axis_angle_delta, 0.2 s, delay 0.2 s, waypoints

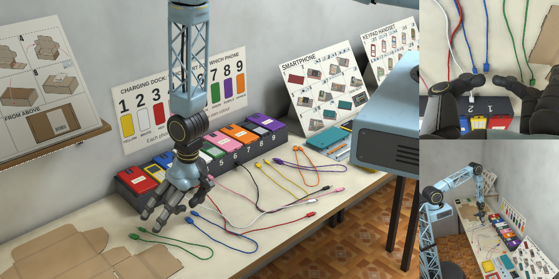R 667 59 58, 12 2 -99, 30 95 6, 12, tips 0 -19 158, 30 125 157, 0 16 160, -30 124 157. Base. Camera 17 808 822, 52 -71 -48, -83 -55 -8

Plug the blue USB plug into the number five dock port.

position: -1.3 0.0 -2.5; rotation: 0.17 0.66 0.73 0.1; thumb: 0.0 0.0 0.0; index: 0.0 0.0 0.0; middle: 0.0 0.0 0.0; ring: 0.0 -0.1 0.1
base: 0.1 0.0 0.0
